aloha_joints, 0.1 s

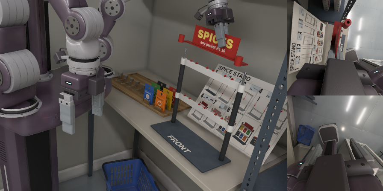R joints 0 -4 1 136 1 46 0, 298 -186 282, 1 1 -100, 0 -100 -1, 94. L joints 33 15 6 80 -152 -68 109, 490 348 420, 40 -26 -88, -51 -86 3, 7. Torso joints 725. Base. Camera 652 -611 601, -39 82 -41, 88 47 10
[0.570, 0.262, 0.107, 1.401, -2.652, -1.194, 1.906, 0.07, -0.004, -0.075, 0.025, 2.376, 0.009, 0.808, -0.002, 1.00, 0.725, 0.000, 0.000, 0.000]

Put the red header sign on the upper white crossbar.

[0.506, 0.312, 0.096, 1.347, -2.659, -1.173, 1.970, 0.00, -0.003, -0.075, 0.025, 2.377, 0.010, 0.808, -0.003, 1.00, 0.725, 0.000, 0.000, 0.000]
